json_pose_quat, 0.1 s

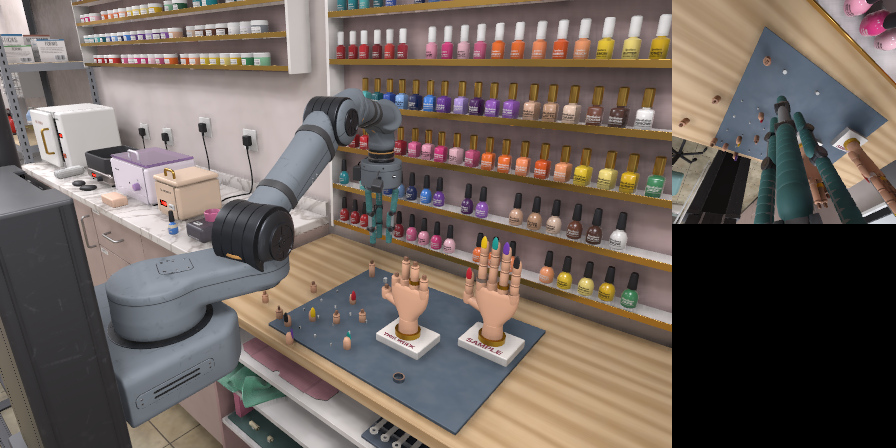R 676 66 160, -1 -1 -100, 97 -25 -1, 31. Base. Camera -187 -622 620, 67 65 -36, 69 -72 -2
{"arm": {"position": [0.676, 0.066, 0.160], "rotation": [0.000, -0.790, -0.613, 0.005], "gripper": 0.031}, "base": [0.000, 0.000, 0.000]}

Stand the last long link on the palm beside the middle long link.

{"arm": {"position": [0.699, 0.101, 0.120], "rotation": [0.000, -0.774, -0.633, 0.001]}}
